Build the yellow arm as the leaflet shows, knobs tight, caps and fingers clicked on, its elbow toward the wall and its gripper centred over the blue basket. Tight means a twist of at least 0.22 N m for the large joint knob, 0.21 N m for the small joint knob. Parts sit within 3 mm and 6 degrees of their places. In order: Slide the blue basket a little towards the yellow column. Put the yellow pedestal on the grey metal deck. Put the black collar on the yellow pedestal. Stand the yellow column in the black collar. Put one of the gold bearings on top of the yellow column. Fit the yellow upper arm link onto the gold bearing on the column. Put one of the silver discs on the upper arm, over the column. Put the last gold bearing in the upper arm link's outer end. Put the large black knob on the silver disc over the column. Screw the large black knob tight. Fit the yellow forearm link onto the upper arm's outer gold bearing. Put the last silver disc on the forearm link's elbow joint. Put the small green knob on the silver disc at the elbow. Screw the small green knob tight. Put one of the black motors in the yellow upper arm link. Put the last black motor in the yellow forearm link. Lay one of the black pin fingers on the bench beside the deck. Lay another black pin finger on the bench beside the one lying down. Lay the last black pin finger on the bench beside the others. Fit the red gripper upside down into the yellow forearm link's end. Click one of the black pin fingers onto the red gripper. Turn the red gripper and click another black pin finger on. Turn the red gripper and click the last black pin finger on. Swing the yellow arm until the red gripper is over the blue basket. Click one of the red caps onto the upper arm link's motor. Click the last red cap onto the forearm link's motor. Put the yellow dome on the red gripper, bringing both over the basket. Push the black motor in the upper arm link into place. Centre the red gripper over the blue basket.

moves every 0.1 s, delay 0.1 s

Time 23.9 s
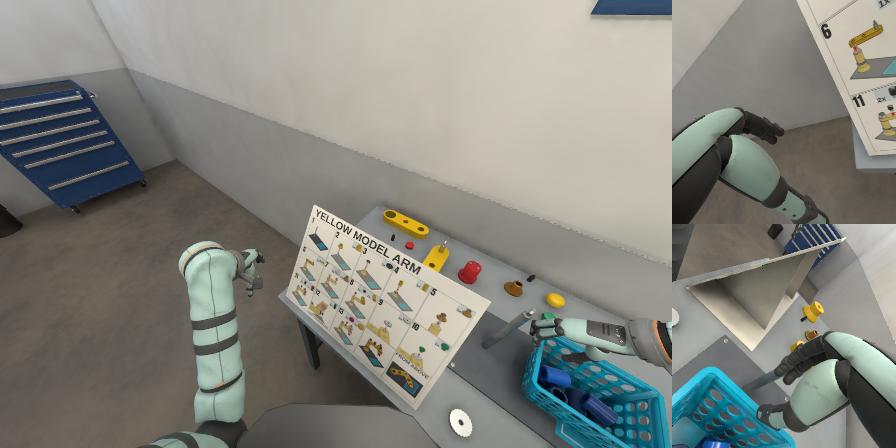C544 R605620285500600500424500565033t512516604i518562605m503563606e630528218 L449629332500600500497500400081t513510603i518411604m503410605e454628251 E502540

R506514502500500501500t500503500i500497500m500497500
R506518501i500498500m500499500
R504519500500501500500t501507499i500495499m500497499
R501516500t500501500i500499500m500499500
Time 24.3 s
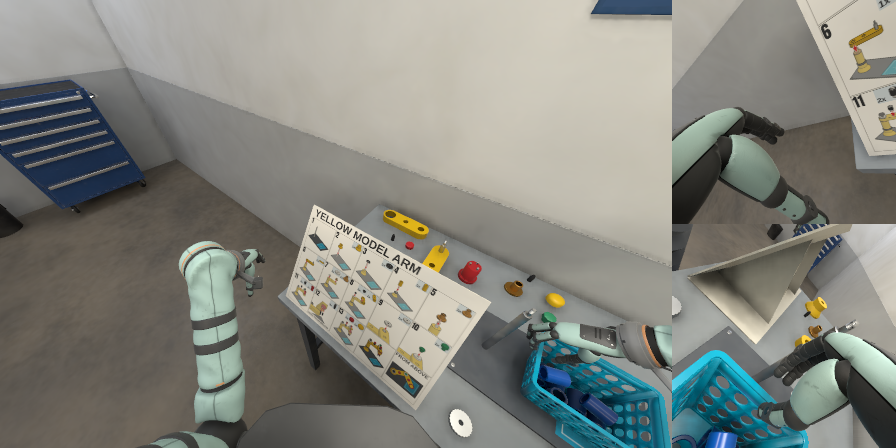C544 R608628286499600500424500565029t513519604i518560605m503561605e632531222 L449629332500600500497500400081t513510603i518411604m503410605e454628251 E502540

R499513500t500504499i500496499m500497499
R499507499t500500501i500499500m500498500
Rt500502500i500498500m500499500
Rt501507499i500496500m500498500
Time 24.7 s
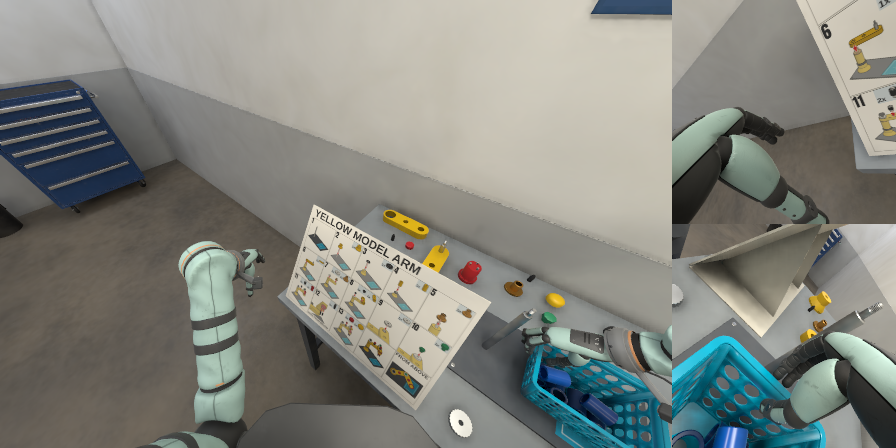C544 R608633286499600500425500566023t513522604i518557605m504558605e633533227 L449629332500600500497500400081t513510603i518411604m503410605e454628251 E502540

Rt500501500i500500501m500499500
Rt500505499i500498499m500498499
Rt499501501i500497500m500496500
Rt499502500i500495500
Rt500502501i500497501m500497501
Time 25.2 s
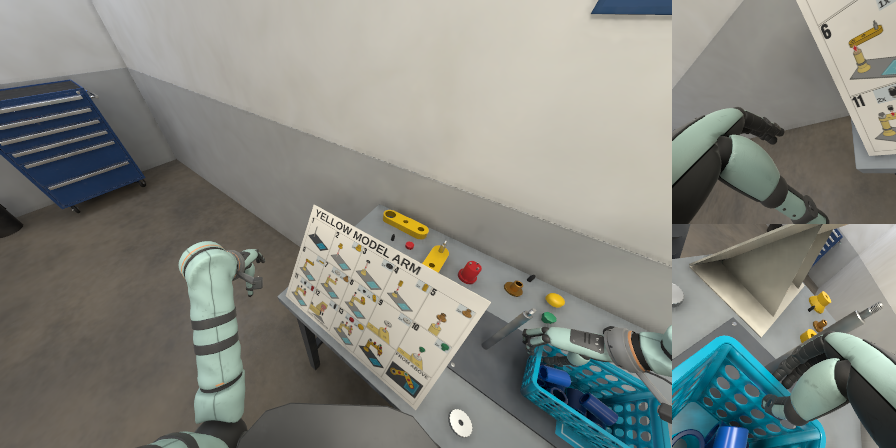C544 R608633286500600500425500566016t513527604i518554605m504556604e633533227 L449629332500600500497500400081t513510603i518411604m503410605e454628251 E502540

Rt500503500i500496500m500496500
Rt500504500i500495500m500495500
Rt500504500i500494500m500495500
Rt500504500i500496500m500495500
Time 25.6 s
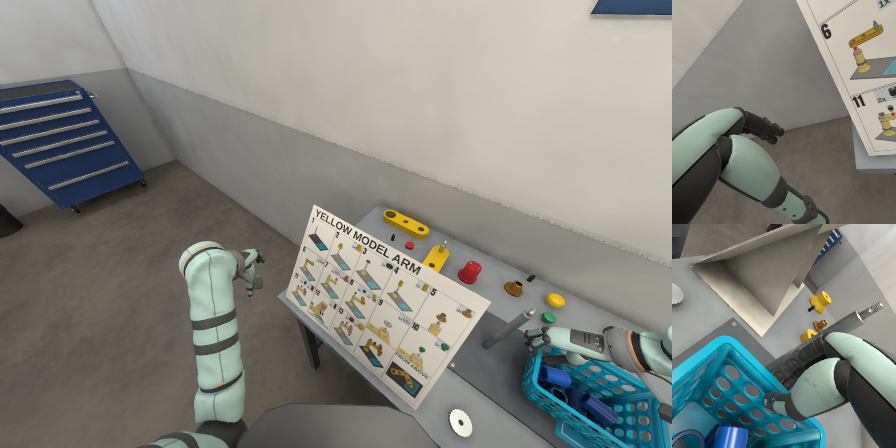C544 R608633286500600500425500566008t513529604i518549606m504551605e633533227 L449629332500600500497500400081t513510603i518411604m503410605e454628251 E502540

Rt500499500i500500499m500495500
Rm500495500
Rt500505499i500495499m500500499
Rt501511497i499491498m500500499
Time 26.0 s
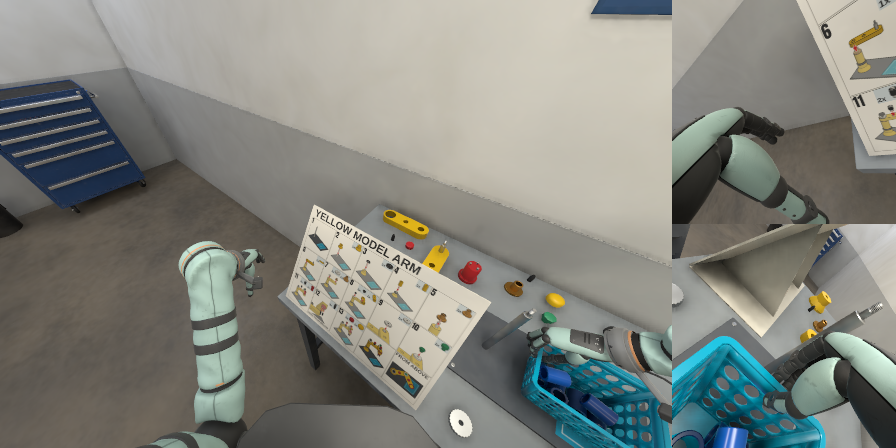C544 R608633286500600500425500566005t513529605i518548605m503546606e633533227 L449629332500600500497500400081t513510603i518411604m503410605e454628251 E502540

Rt501516495i499489497m500498498
Ri499489496m500496498
R502498496i499488496
R505498494i499488495
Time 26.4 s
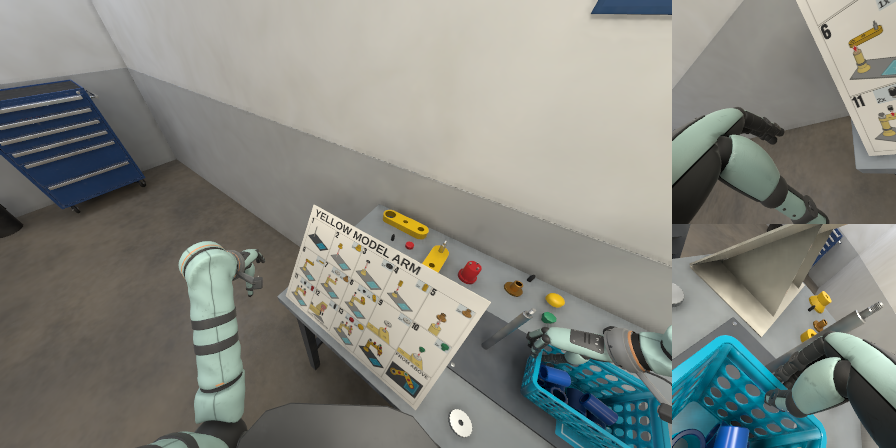C544 R608633286500600500425500566002t513532604i518547606m503546605e633533227 L449629332500600500497500400081t513510603i518411604m503410605e454628251 E502540

R507498493
R508498492
R508498492
R508498493
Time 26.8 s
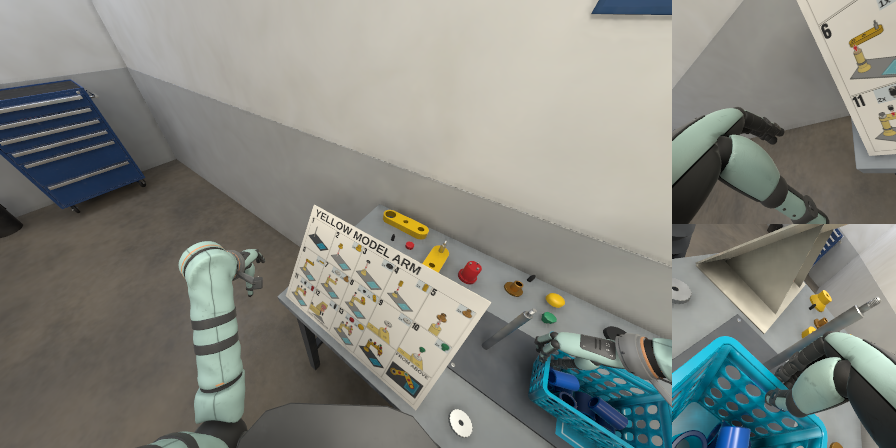C544 R611633283500600500425500566001t512532604i517546606m503546605e632532224 L449629332500600500497500400081t513510603i518411604m503410605e454628251 E502540

R508498493
R508498493
R507499493
R505499494
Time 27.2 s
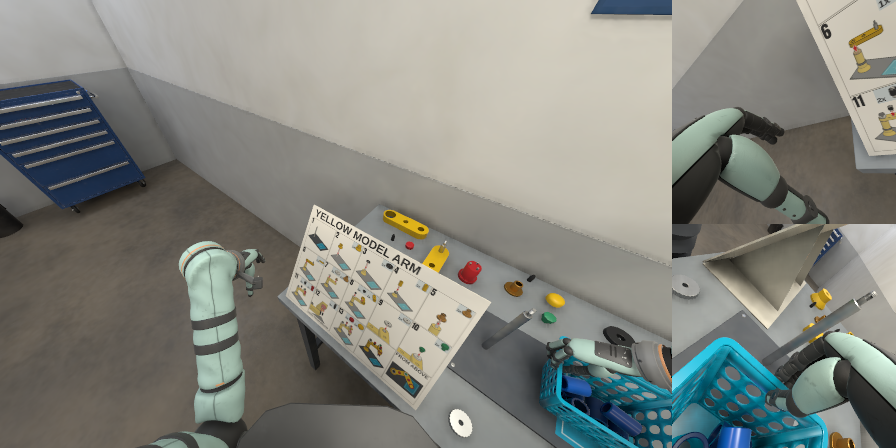C544 R615633280500600500425500566001t512532604i517546606m503546605e632533221 L449629332500600500497500400081t513510603i518411604m503410605e454628251 E502540

R502498496
hold
hold
hold
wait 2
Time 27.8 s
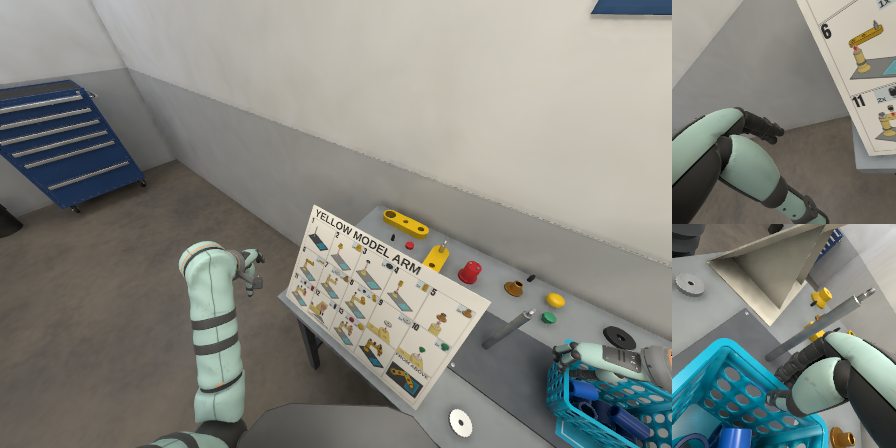C544 R617633279500600500425500566001t512532604i517546606m503546605e632533220 L449629332500600500497500400081t513510603i518411604m503410605e454628251 E502540

R499498500t503513495
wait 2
R499497499
hold
Rt503517493i499487495m500496498
R499498499501501500500t505526487i499480491m501492496
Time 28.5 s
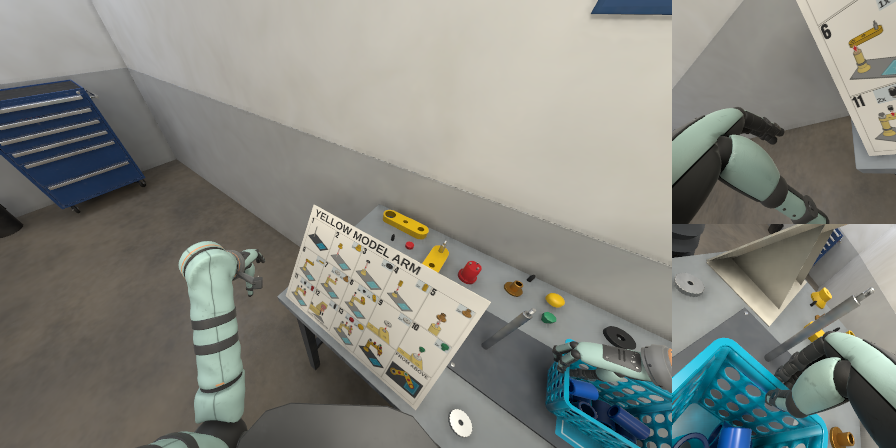C544 R617633279500600500425500566001t512532604i517546606m503546605e632533220 L449629332500600500497500400081t513510603i518411604m503410605e454628251 E502540

R499498499501502500500t506531482i499476487m501490495
R499498499500503500500t506531482
R499498499500504500500t506530483
R499498499501506501500
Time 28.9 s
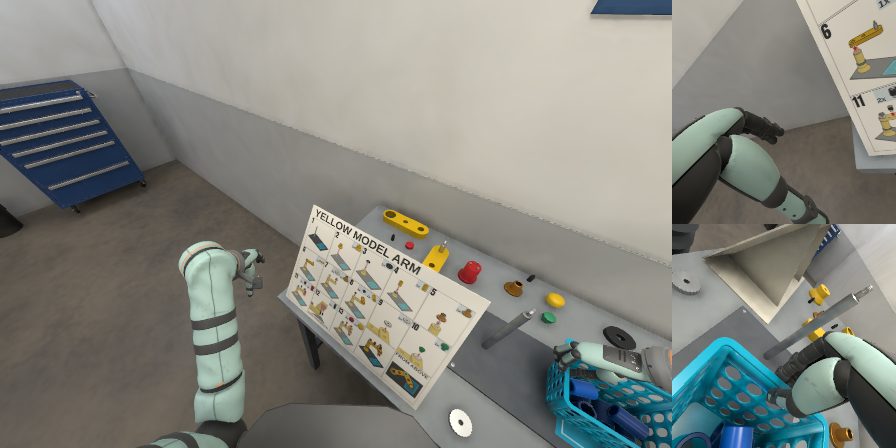C544 R617633279500600500427501569000t512534603i518545605m504545604e632533219 L449629332500600500497500400081t513510603i518411604m503410605e454628251 E502540

R500498498501506501500
hold
R499498499500501500500
hold
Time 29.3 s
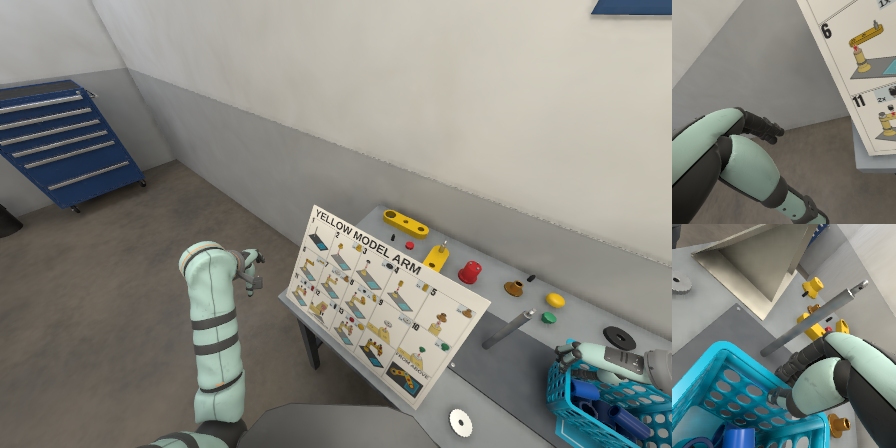C544 R618633279500600500432500573000t511534603i518545605m504545604e631533218 L449629332500600500497500400081t513510603i518411604m503410605e454628251 E502540

hold
Rt505524488i498483491m500493496
Rt502508497i499494498m500497499
Rt500499500i499500500m500501500
Rt500499500i499501500m500501500
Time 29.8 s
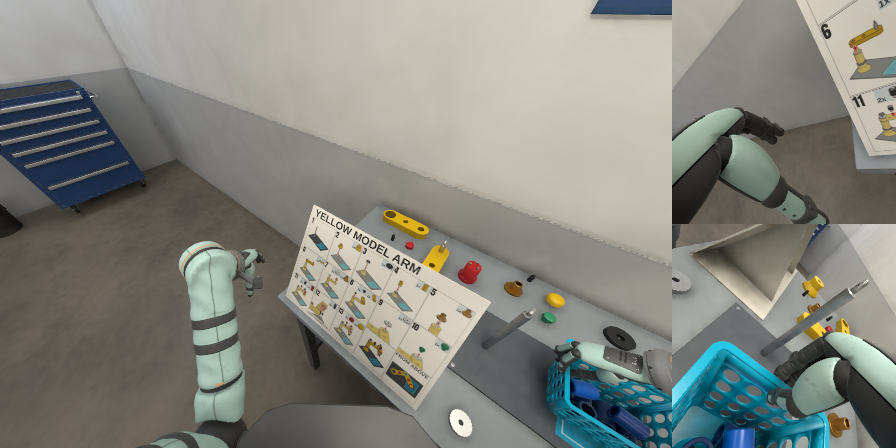C544 R617633279500600500432500573000t511533604i518546606m504546605e631533218 L449629332500600500497500400081t513510603i518411604m503410605e454628251 E502540

Rt500499500i500501500m500502500
Rt500498500i500501500m500502500
Rt501495500i500505499m500505500
Rt501488500i500513499m500511499
